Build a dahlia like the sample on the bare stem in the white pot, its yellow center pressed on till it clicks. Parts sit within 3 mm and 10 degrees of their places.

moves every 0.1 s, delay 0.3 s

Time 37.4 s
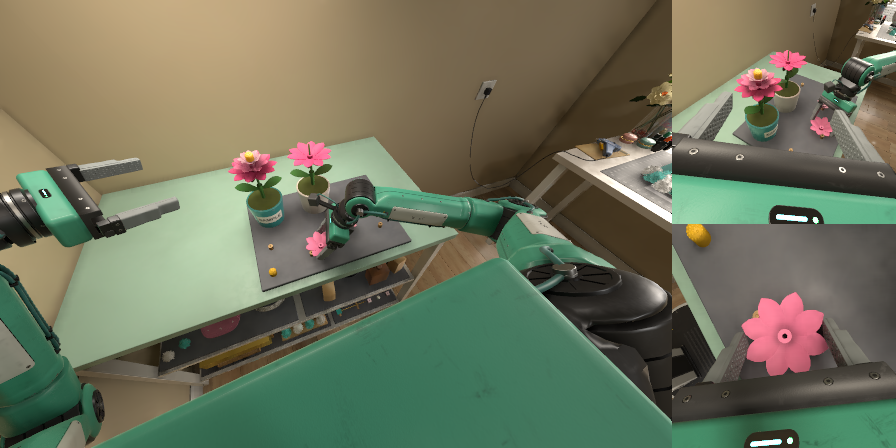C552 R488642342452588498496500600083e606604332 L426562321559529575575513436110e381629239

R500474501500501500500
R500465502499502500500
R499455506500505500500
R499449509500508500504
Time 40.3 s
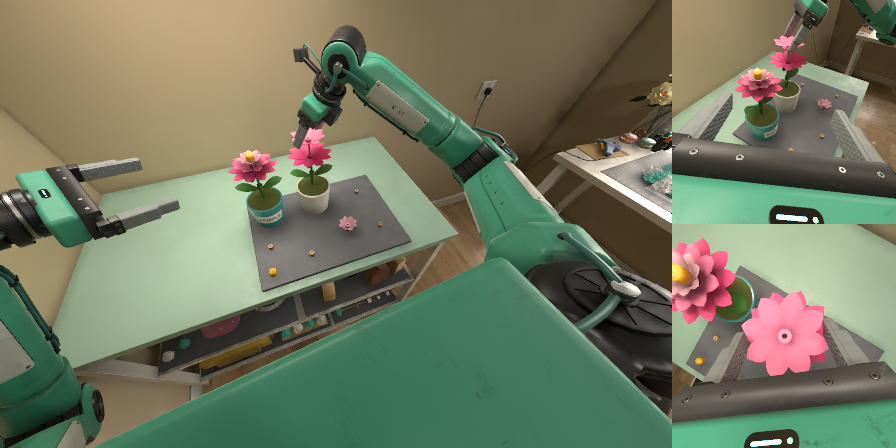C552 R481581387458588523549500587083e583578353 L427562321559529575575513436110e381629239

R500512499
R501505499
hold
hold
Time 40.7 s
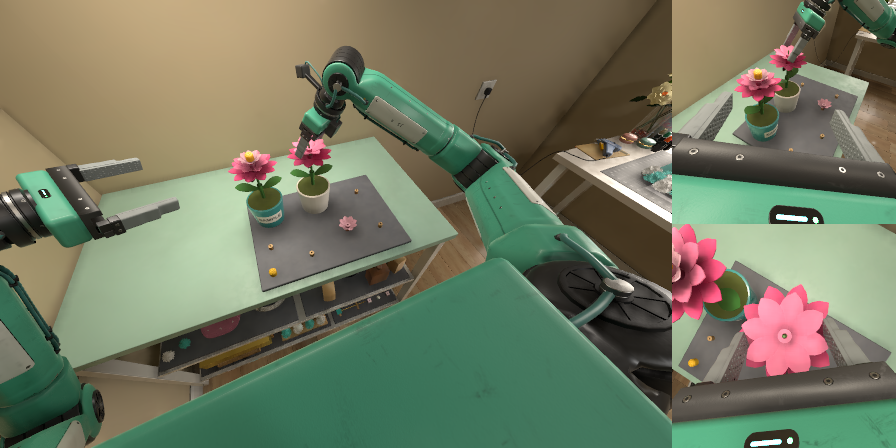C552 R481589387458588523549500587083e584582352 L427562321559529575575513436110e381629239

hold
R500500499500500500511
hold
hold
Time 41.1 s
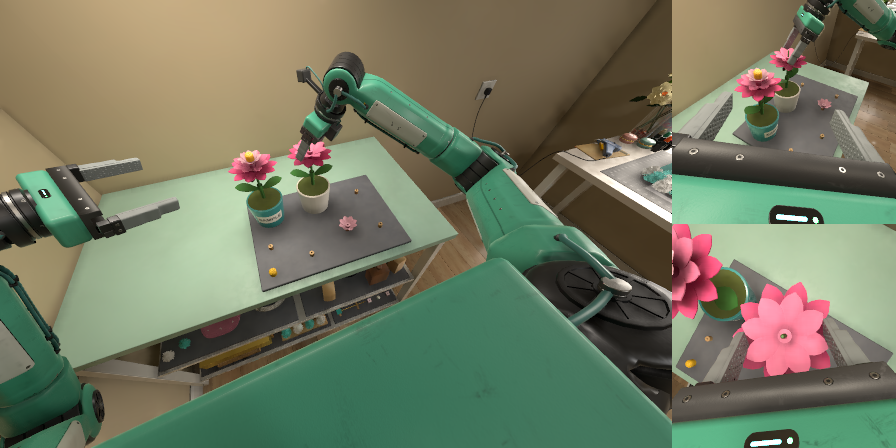C552 R481590387458588523549500587083e585583352 L427562321559529575575513436110e381629239

hold
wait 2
R500491499
R501483498
R509482493500501500500
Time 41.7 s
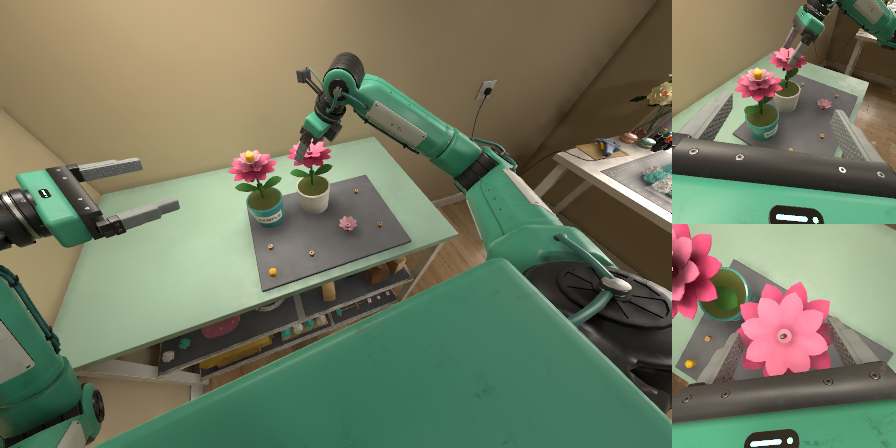C552 R481590387458588523549500587094e585583352 L427562321559529575575513436110e381629239

R519487486500502500476
R531496479500505500500
R539507473500507500500
R538520471500508500500
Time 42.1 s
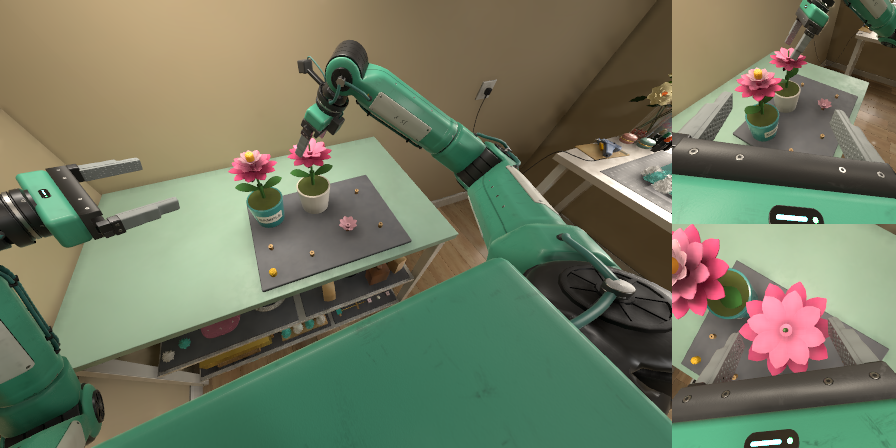C552 R484585386458588523550500587094e585580352 L427562320559529575575513436110e381629239

R531532472500509500500
R523542475500509500500
R517546478500509500500
R513549479500509500500
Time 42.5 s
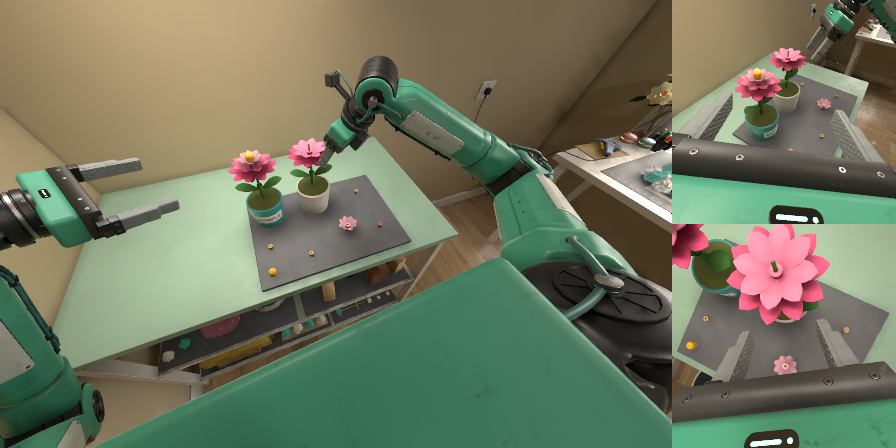C552 R498590375460587528558500581070e600581346 L426562321559529575575513436110e381629239

R511549479500509500500
R511547480500507500500
R511544481500505500500
R508536487
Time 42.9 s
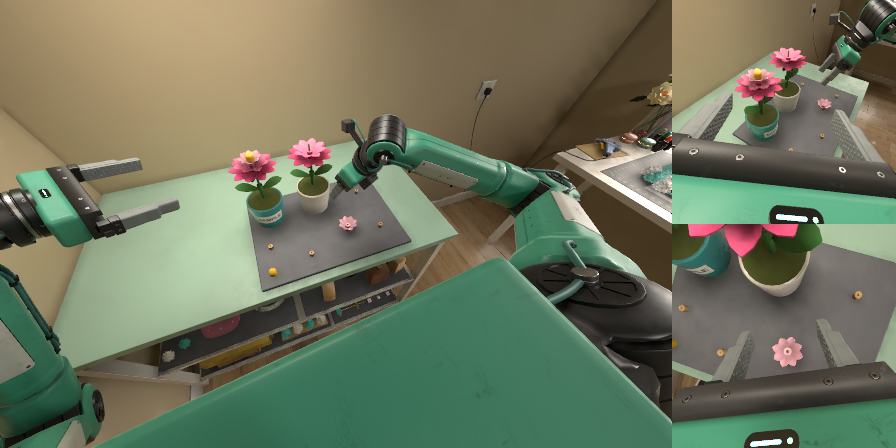C552 R505610366464587534569500573070e612588336 L426562321559529575575513436110e381629239

R504525493
R501512498
hold
hold
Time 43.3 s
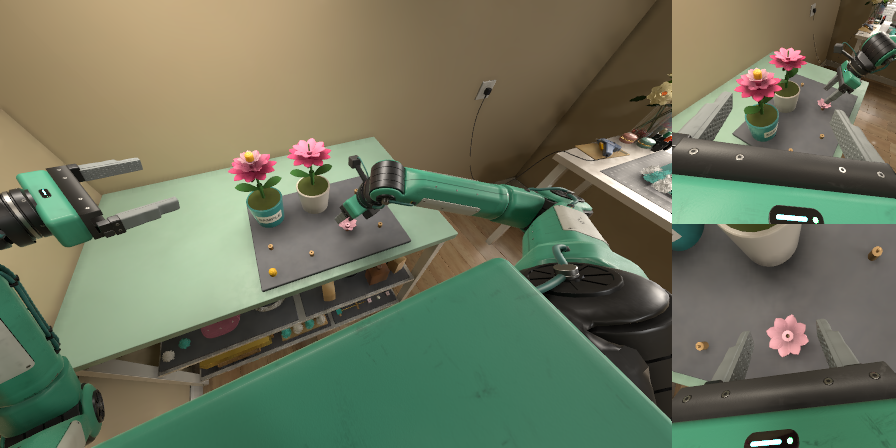C552 R509628360466587536573500568070e618593329 L426562321559529575575513436110e381629239

hold
R500504499e499499501
R500509499
R500512499500500499500
R500514499
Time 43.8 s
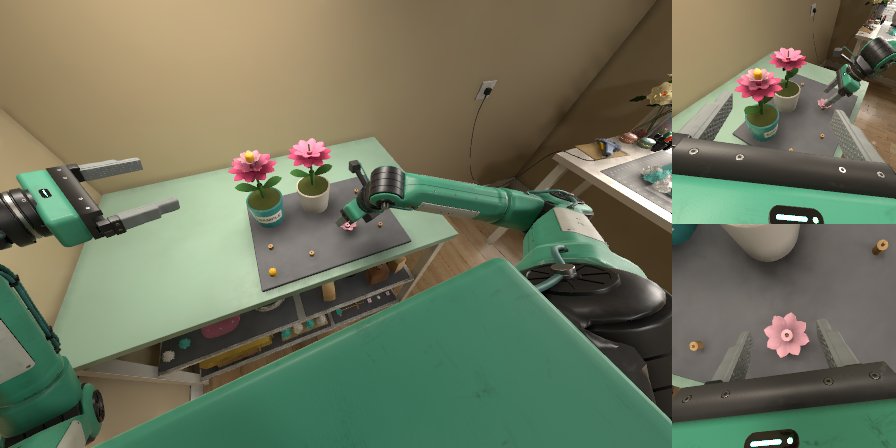C552 R509630360466587536573500568070e619594328 L426562321559529575575513436110e381629239

R501512499
R501507499
R500503499
hold
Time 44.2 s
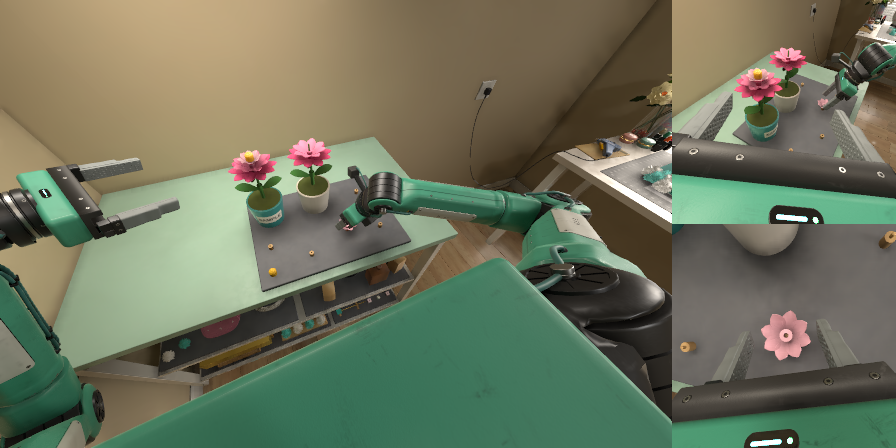C552 R509635360467588535573500568070e619595327 L426562321559529575575513436110e381629239

hold
R500499499500500500479
hold
hold
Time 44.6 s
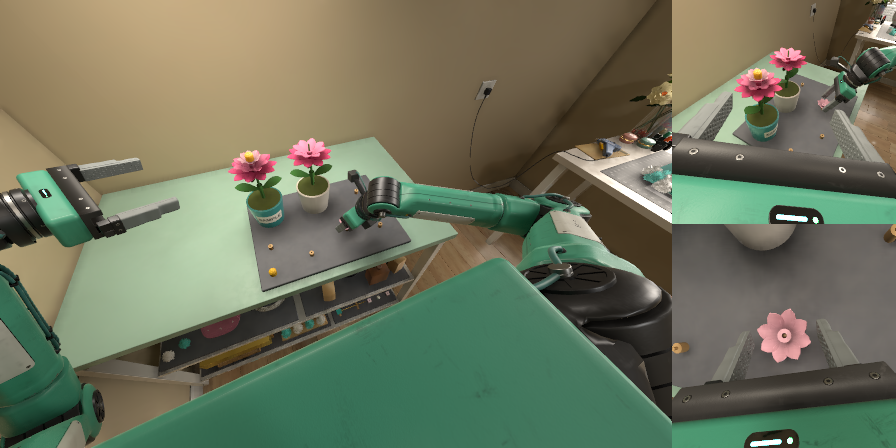C552 R509637360467588535573500568070e619596327 L426562321559529575575513436110e381629239

hold
hold
R500499499500500500494
hold
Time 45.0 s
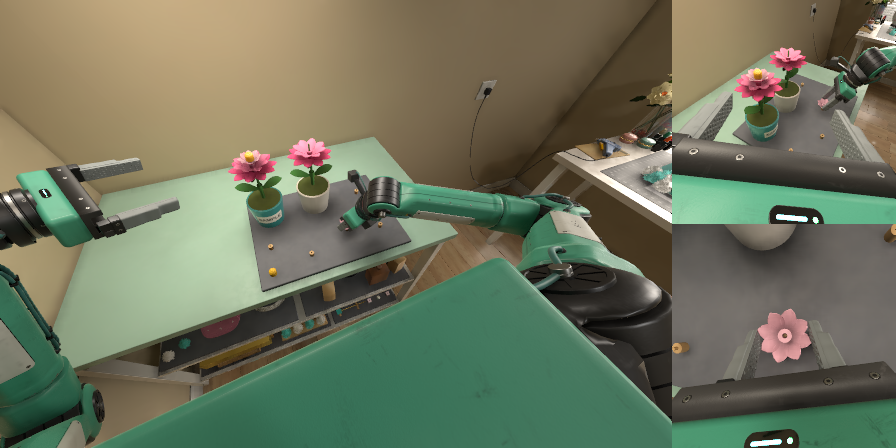C552 R509637360467588535573500568054e619596327 L426562321559529575575513436110e381629239

hold
R500493499
R500485499
R498472501
R497461503
R495453505
R493448507
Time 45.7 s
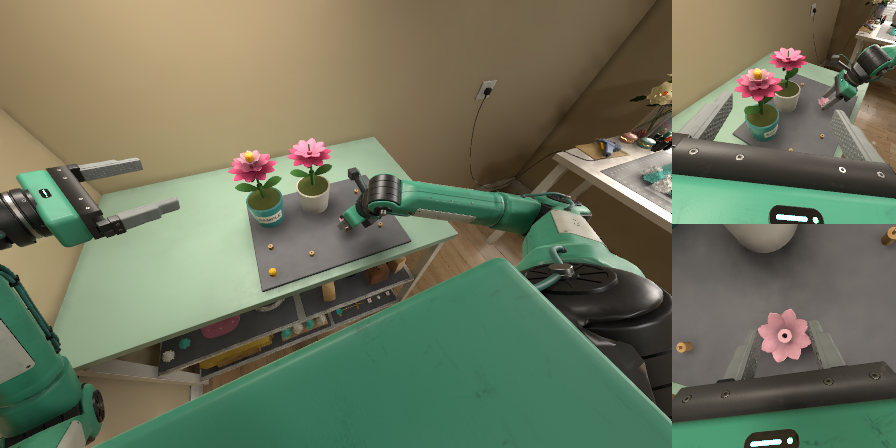C552 R509635360467588535573500568054e619595327 L426562321559529575575513436110e381629239

R492446507
R492446507e481482522
R491446508
R489446511
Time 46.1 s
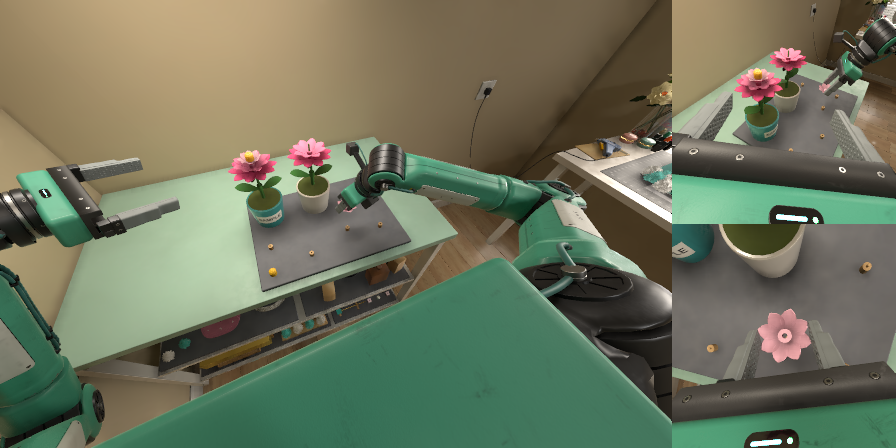C552 R507616362467588535573500568054e615590333 L426562321559529575575513436110e381629239

R484451516
R479456521
R472464527
R467471531
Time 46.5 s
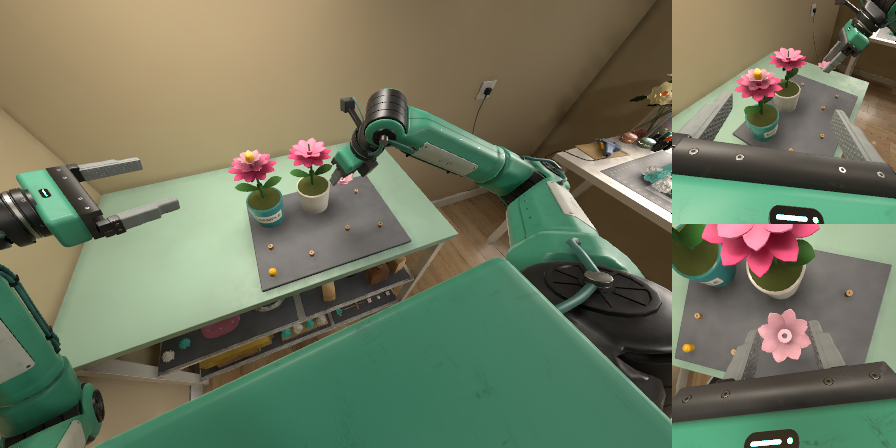C552 R503593366467588535573500568054e606583342 L426562321559529575575513436110e381629239

R466483533
R468493532
R477502523
R487506513
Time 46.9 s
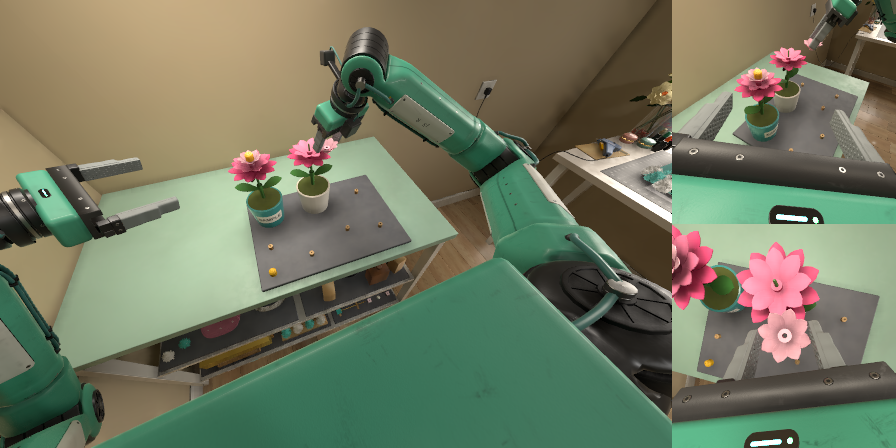C552 R492577377467588534573500568054e589577352 L426562321559529575575513436110e381629239

R495505505
hold
hold
hold
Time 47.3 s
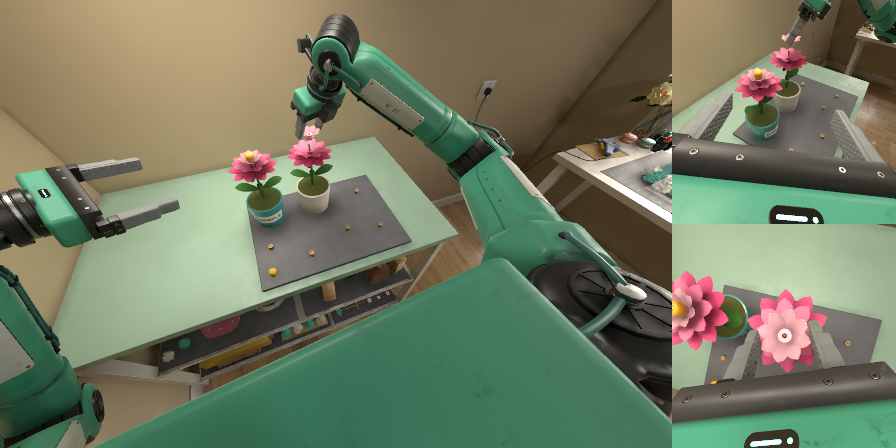C552 R482577387467588535573500568054e579576355 L427562320559529575575513436110e381629239

hold
R500503499501500501500
R500506498501500502500
R500507498501500502500
R501508498
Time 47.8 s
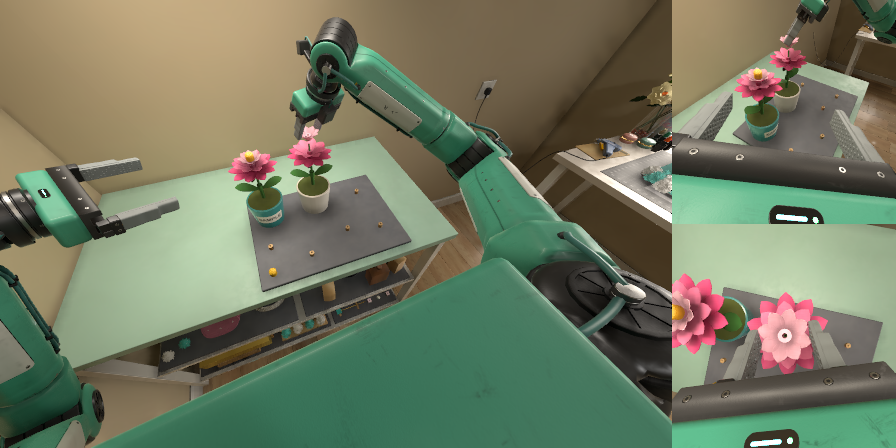C552 R482578388467588535573500568054e579576355 L427562321559529575575513436110e381629239

R501511499
R500513499
R500511499
R500507499
